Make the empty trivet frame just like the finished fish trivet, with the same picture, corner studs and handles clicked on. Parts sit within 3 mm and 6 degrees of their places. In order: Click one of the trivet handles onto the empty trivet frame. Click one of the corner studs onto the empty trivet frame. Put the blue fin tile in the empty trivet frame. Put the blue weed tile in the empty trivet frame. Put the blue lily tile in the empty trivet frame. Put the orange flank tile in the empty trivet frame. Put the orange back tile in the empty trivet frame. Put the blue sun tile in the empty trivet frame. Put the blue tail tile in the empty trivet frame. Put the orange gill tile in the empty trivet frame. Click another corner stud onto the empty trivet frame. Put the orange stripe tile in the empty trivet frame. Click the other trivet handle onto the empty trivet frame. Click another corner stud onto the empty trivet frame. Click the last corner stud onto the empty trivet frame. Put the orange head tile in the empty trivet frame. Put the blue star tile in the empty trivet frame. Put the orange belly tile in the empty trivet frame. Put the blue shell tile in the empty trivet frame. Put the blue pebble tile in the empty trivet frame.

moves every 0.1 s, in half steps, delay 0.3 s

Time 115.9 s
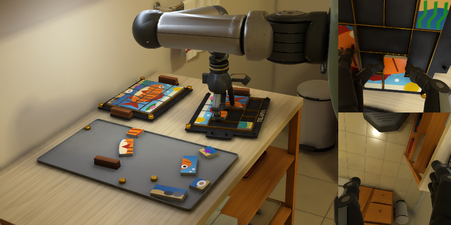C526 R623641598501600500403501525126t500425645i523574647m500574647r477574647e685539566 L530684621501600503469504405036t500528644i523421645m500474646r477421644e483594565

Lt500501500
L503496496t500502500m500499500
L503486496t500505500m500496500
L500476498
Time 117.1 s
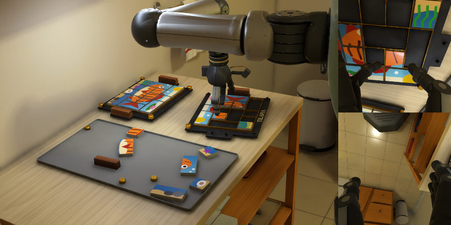C526 R623641598501600500403501525126t500425645i523574647m500574647r477574647e685539566 L529678621501600503469504405049t500534645i523404635m500468647r477401633e483593564

L470490496500502500500t500492500
L446492495500506500500t500496500m500505500
L425496496500506500500t500496500m500505500
L405498496500506500500t500496500m500505500
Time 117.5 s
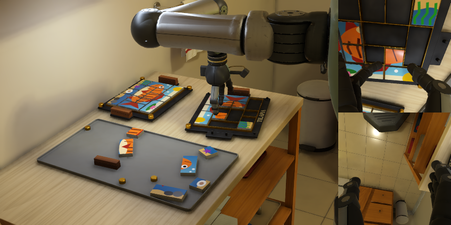C526 R623641598501600500403501525126t500425645i523574647m500574647r477574647e685539566 L527677621501600503469503405044t500532645i523403634m500470647r477397629e482593563

L391498495500508500500
L385498494500508500500i500496496m500505499
L383498493500506500500t500500501i500495495m500501500
L387498496500506502500t500499500m500502500
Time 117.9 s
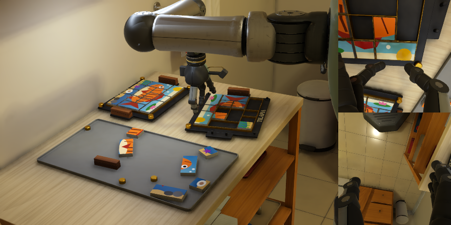C526 R623641598501600500403501525126t500425645i523574647m500574647r477574647e685539566 L506677620501600503464503407032t500526645i523402634m500476647r477397629e478592552

L385498496500508502500t500496499i500496497m500506498r500501501
L387498496500508502500t500499500m500499500r500500499
L385498494500508500500i500496496
L385498494500508500500
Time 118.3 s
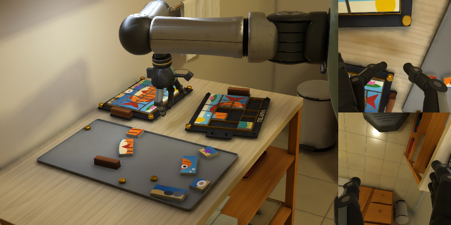C526 R623641598501600500403501525126t500425645i523574647m500574647r477574647e685539566 L480677619501600502459502409028t500525645i523402633m500480646r477398629e477591547

L393498495500506502500
L431498497500504502500r500498498
L468496498
L486496499502502502500r500498498
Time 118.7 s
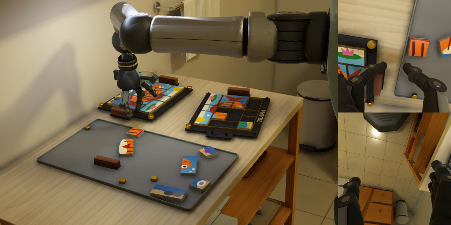C526 R623641598501600500403501525126t500425645i523574647m500574647r477574647e685539566 L454677618502600501454502411029t500524645i523398630m500478646r477401633e478591550

L486496497
L484498497r500495495
L484498497
L486496499500502502500
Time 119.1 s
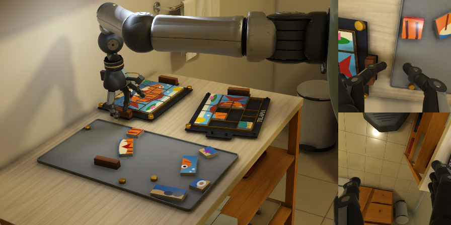C526 R623641598501600500403501525126t500425645i523574647m500574647r477574647e686539566 L448677618501600502453502412029t500524645i523398629m500478646r477403634e478592552

L486496499
L490498498
L493500495
L495498495
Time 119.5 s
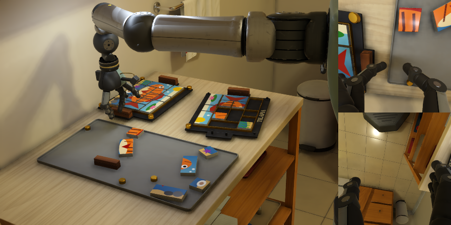C526 R623641598501600500403501525126t500425645i523574647m500574647r477574647e685539566 L445677619500600501452501412029t500524645i523398629m500478646r477402633e479592554

hold
L500498498
hold
hold
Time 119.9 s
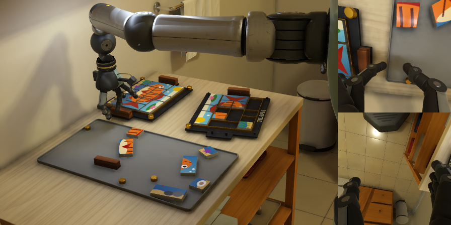C526 R623641598501600500403501525126t500425645i523574647m500574647r477574647e686539566 L443677618500600501452501412029t500524645i523398629m500478646r477402633e479592555

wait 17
L502496498
hold
L503496496
L501490496
L501480496
Re494502501 L503476496e496492491
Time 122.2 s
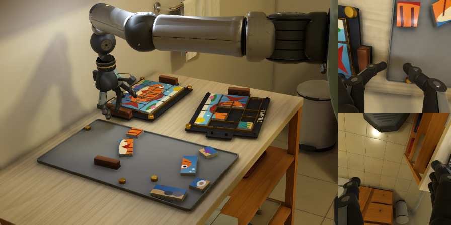C526 R623641598501600500403501525126t500425645i523574647m500574647r477574647e686539566 L443677618500600501452501412029t500524645i523398629m500478646r477402633e479592556

Re496504499 L505472497500502502500e503474507
Re496504497 L507454495498508502500r500498498e502458502
L513428496500522502500e503426494
L526414493500542502500e506398489
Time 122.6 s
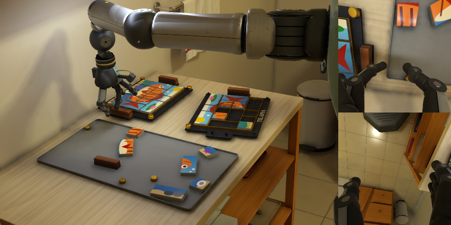C526 R623642597501600500403501525126t500425645i523574647m500574647r477574647e685539566 L443676618500600501452501412029t500524645i523398629m500477646r477402633e479591555

L541406490500566502500r500497498e512368482
L560416485500588502500e518358479
L570444475498598502500r500496497e521380476
L554482466498582500500r500495496e513438476
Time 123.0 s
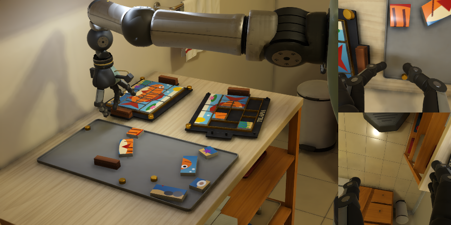C526 R623641598501600500403501525126t500425645i523574647m500574647r477574647e685539566 L441672615500600502449502414029t500524645i523398629m500477646r477404635e478586552

L535500468500572498500e507466477
L531504467500570500500
L531502467500572500500
L532498472500572500500
